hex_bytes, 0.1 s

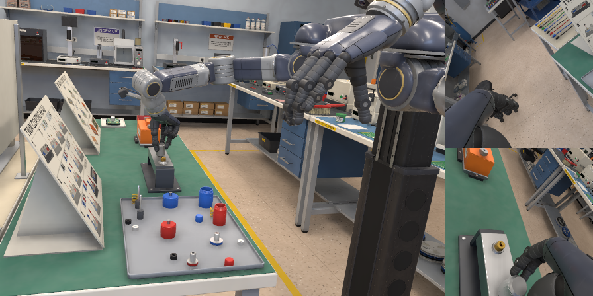R -172 345 1258, 0 100 0, 40 0 92, 28, tips 15 25 124, 24 68 125, 6 68 125, -10 43 56, -22 41 51. L 155 87 552, 0 100 0, 96 0 27, 96, tips 15 12 123, 21 -106 124, 4 -106 125, -13 -107 122, -28 -104 102. Base. Camera 1314, 2 26 97, 100 -8 0

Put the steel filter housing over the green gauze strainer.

804806806802811762A158008008008008008008008008008007F381A80080081A7FF7FC802800800800000800800800800800800800800800800800800800800800800800800
